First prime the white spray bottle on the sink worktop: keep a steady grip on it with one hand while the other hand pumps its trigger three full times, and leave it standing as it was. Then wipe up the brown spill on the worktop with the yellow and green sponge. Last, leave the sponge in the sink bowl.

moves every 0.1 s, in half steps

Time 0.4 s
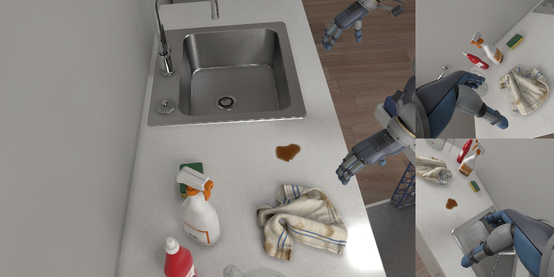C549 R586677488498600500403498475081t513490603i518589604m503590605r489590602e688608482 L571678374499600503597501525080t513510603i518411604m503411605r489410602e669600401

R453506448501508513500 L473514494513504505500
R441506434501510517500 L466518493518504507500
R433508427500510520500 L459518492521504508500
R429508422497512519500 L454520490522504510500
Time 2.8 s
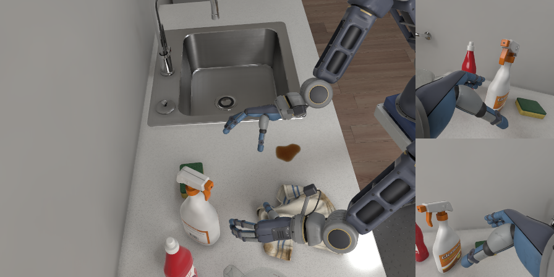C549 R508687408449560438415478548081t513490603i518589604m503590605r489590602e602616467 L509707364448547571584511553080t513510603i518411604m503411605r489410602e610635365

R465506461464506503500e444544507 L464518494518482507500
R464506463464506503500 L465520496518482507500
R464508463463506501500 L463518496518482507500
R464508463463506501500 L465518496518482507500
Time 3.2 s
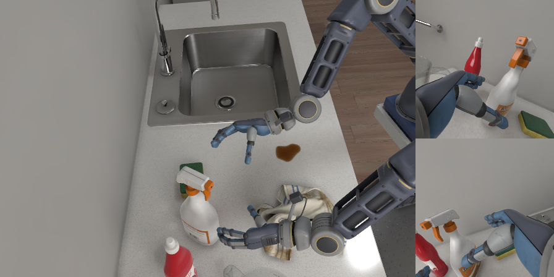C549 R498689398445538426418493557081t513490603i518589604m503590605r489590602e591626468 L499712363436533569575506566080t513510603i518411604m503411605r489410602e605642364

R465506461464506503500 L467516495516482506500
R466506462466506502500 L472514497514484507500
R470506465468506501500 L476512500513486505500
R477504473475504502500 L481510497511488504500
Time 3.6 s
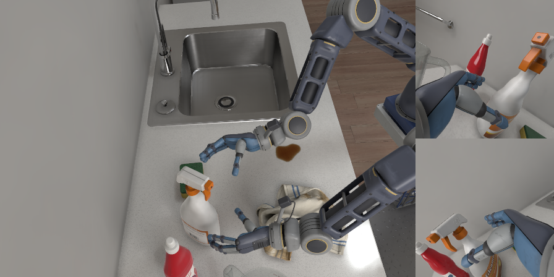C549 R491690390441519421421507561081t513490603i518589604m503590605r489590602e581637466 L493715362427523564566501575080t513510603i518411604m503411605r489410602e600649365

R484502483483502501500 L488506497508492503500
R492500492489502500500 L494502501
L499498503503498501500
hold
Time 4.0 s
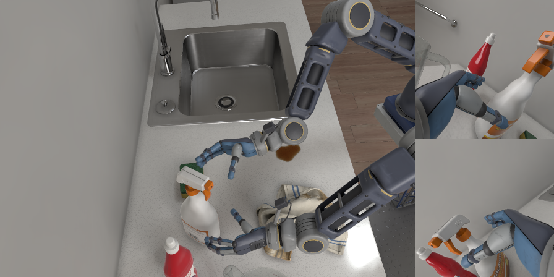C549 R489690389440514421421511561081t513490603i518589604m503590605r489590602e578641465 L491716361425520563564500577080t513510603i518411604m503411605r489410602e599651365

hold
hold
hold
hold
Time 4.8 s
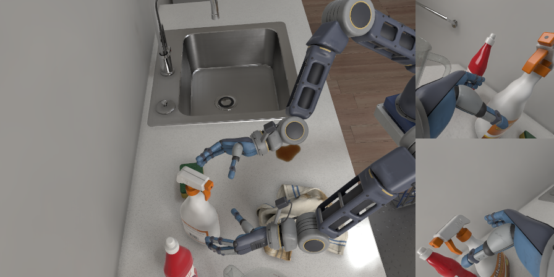C549 R489690389440514421421511561081t513490603i518589604m503590605r489590602e579640465 L492715361425520563564500577080t513510603i518411604m503411605r489410602e599651365

L498506505
L492514512498502501500
L484528522
L476538530500502500500
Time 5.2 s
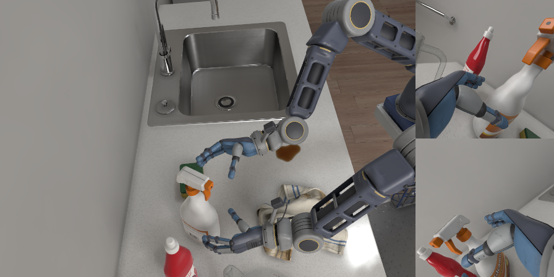C549 R489690389440514421421511561081t513490603i518589604m503590605r489590602e579640465 L489720364426521563565500576080t513510603i518411604m503411605r489410602e597654366

L469538533500502500500
R503498501 L467532534500502500500
L469526533
L470520531
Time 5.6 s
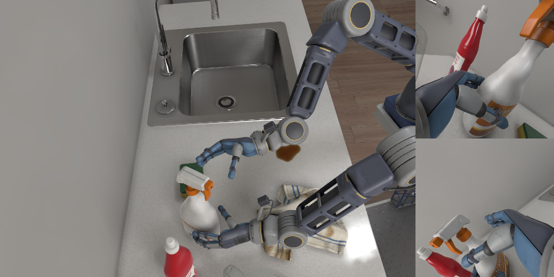C549 R489690389440514421421511561081t513490603i518589604m503590605r489590602e579640465 L481727371426521564566500575080t513510603i518411604m503411605r489410602e592663370

L476514524
L484508518
L493504510
hold
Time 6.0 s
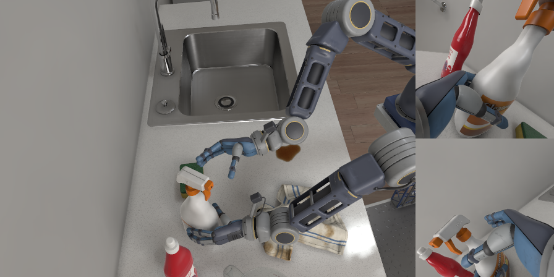C549 R489690389440514421421511561081t513490603i518589604m503590605r489590602e579640465 L478729374426521564566500575080t513510603i518411604m503411605r489410602e589667372

hold
hold
R499500492t500503501i500499501m500499500r500496500 Lt500496501i500505501m500505500r500505500
R493500484500498500500t500510503i500495502m500497501
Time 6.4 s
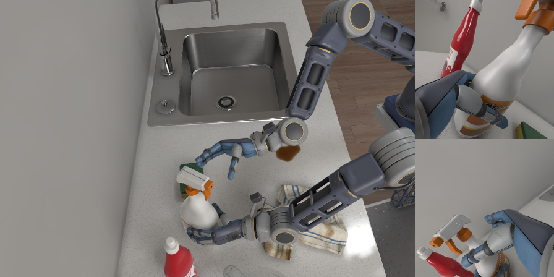C549 R489690388441514421421511561081t513491604i518588605m503589605r490588602e578641465 L478729374426521564566500575080t513508604i518414605m503413605r490413602e589667373

R485502471t500503501i500498501m500499500 Li500506501m500505500r500505500
R480504465t500512502i500494501m500495500 Lt500494500i500505500m500505500r500505500
R478506466500498500500t500501500i500499500m500500499 Lt500494500i500505500m500505500r500505500
R480504469t500507501i500497501m500498500 Lt500495500i500499500m500505500r500505500
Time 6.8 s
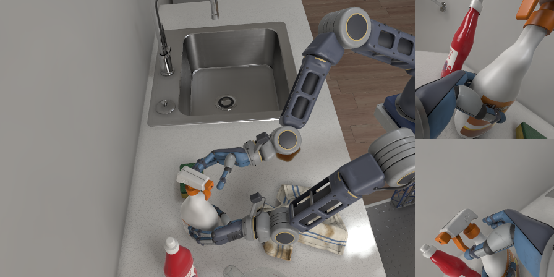C549 R484691381442514420421511560071t513499606i518580607m503586605r490586602e576645460 L478729374426521564566500575070t513501604i518419605m503419605r490419602e589667373

R482504473t500493499i500505499m500501500 Lt500495500m500501500r500505500
R484502474m500499500 Lt500499500i500500501r500505500
R486502478 Lt500490501i500507501m500503500r500501500
R490500482 Lt500481500i500512501m500506500r500503500
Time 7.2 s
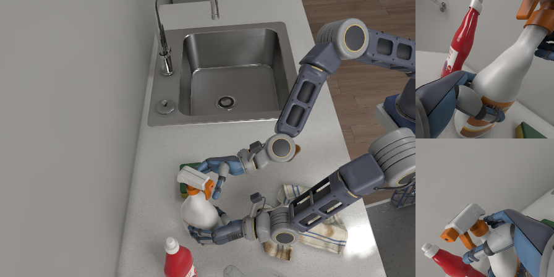C549 R480692375442514420420511560078t513494605i518584606m503585605r490586602e574650455 L478729374426521564566500575067t513500604i518420606m503420605r490421602e589667373

R496500491 Lt501474499i500514500m500508500r500504500
Rt500499500
Li499514501r500505501
hold
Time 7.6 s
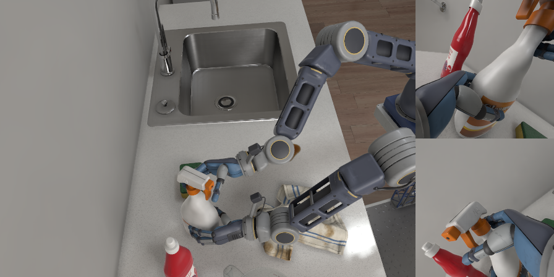C549 R480693374442514420420511560079t513493604i518584606m503585605r490586602e574651453 L478729375426521564566500575066t513499605i518420606m503420605r489421602e589667373

Rt500505500i500498499m500495500r500495500
Lr500504500
Rt500505500i500499499m500495500r500495500
Rt500504500i500502499m500495500r500495500
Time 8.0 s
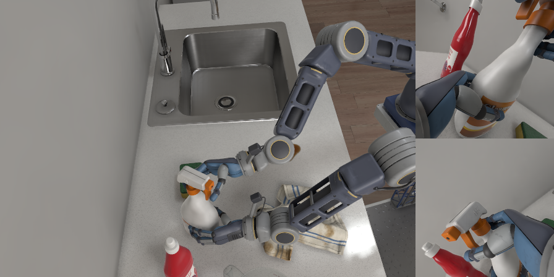C549 R480693374442514420420511560069t513498605i517579607m503580605r490580602e574651453 L478729374426521564566500575065t513499605i517421606m503420605r489421602e589667373

Rt500505500i500503498m500495500r500495500
Rt500505500i500503498m500495500r500495500
Rt500505500i500508498m500495500r500495500
Rt500499500m500495500r500495500
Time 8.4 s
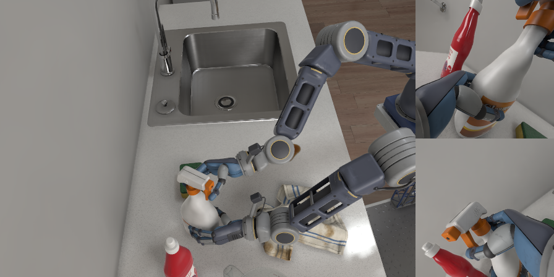C549 R480693374442514420420511560064t513502605i517583606m503574605r490576602e574651453 L478729374426521564566500575065t513499605i517421606m503420605r489421602e589667373

Rt500499500m500495500r500501500
Rt500512500i500497501m500498500r500499500
Rt501526498i500488503m500495499r500498500
Rt502535495i500482503m500492499r500495500
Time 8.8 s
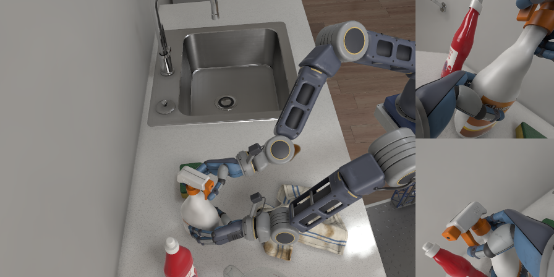C549 R480693374442514420420510560055t512509605i517579607m503574605r490576602e574651453 L478729374426521564566500575066t513499605i517421606m503420605r489421602e589667373

Rt503530495m500490499
Rt504526493i500486499m500483497r500492500
Rt504524493i500486498m500481497r500492500
R503496501t504524492r500492500
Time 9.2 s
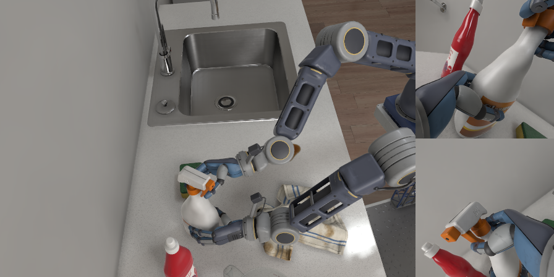C549 R479693375442514420421510560042t511516604i518571607m504570605r490573602e574651453 L478729374426521564566500575065t513499605i517421606m503420605r489421602e589667373

Rt505526492i499488498m500482496r500491499
Rt504520495i499492499m500487498r500494500 L501498502
Rt501507499i500498500m500496499r500499500
Rt500499500i500502501m500502500r500502500
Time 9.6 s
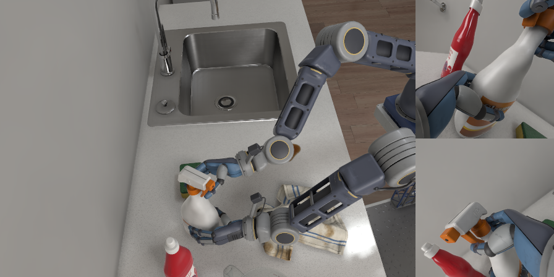C549 R479693375442514420420510560043t511515604i517570606m503570605r489572602e574651453 L478729374426521564566500575065t512499605i517421606m503420605r489421602e589667372

Rt500498500i500503501m500504500r500504500
Rt501499500i500501501m500504500r500505500
Rt501486500i500510499m500512500r500513500
Rt502486499i501513497m500513499r500513499
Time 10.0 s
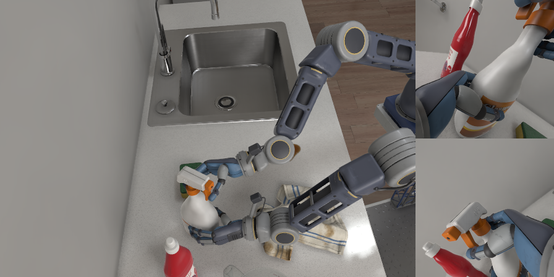C549 R480692374442514420420511560069t511499605i517581607m503581606r489584602e574651453 L478729374426521564566500575065t513499605i517420606m503420605r489421602e589667372

Rt502486498i500512496m500508499r500506500
Rt501497499i500506498m500501500r500498500
Rt500502500i500503499m500497500
Rt500504501i500499500r500497500
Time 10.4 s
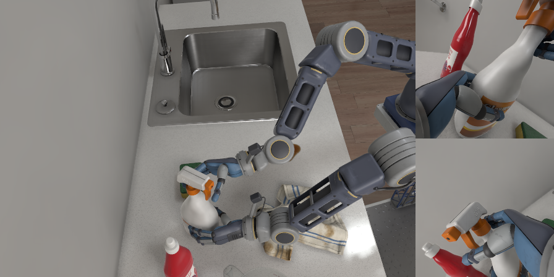C549 R479692374442514420420511560080t513493604i518587605m503585605r489585602e574651453 L478729374426521564566500575065t513499605i517420606m503420605r489421602e589667373

Ri500497500
hold
Rt500505500i500499499m500494500r500495500
Ri500501499
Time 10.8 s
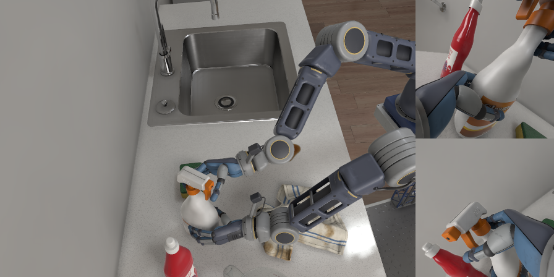C549 R479693374442514420420511560070t513497605i517580607m503581605r489582602e574651453 L478729374426521564566500575065t513499605i517420606m503420605r489421602e589667373

Rt500504500i500502499m500494501r500495500
Rt500504499i500503498m500495500r500495500
Rt500504500i500504498m500495500r500495500
Rt500505500m500495500r500495500
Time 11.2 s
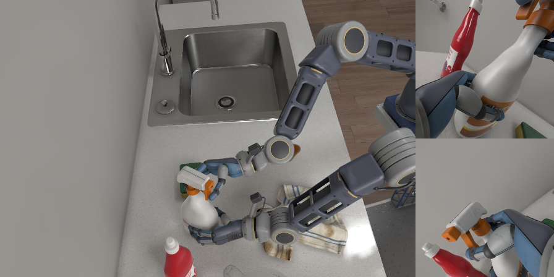C549 R479693374442514420420511560062t513502604i517579607m503575605r489576602e574651453 L478729374426521564566500575065t513499605i517420606m503420605r489421602e589667373

Rt500501500i501508498m500495500r500495500
Rt500507500i500505499m500499500r500499500
Rt501519500i500496501m500496500r500499500
Rt502531496i500486502m500492499r500498500
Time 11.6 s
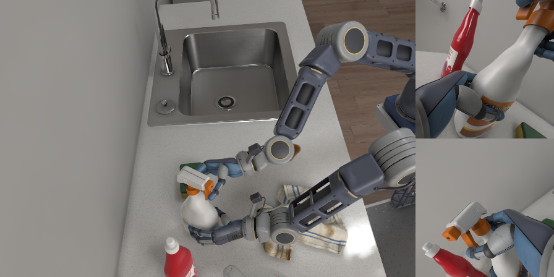C549 R480692374442514420420510560058t513506605i517580607m503574605r489576602e574651453 L478729374426521564566500575065t513499605i517420606m503420605r489421602e589667373

Rt502533495i500485502m500490499r500494500
Rt503528493i500488500m500485497r500492500
Rt503525493i500487498m500482497r500491500
Rt504524493i500487498m500482497
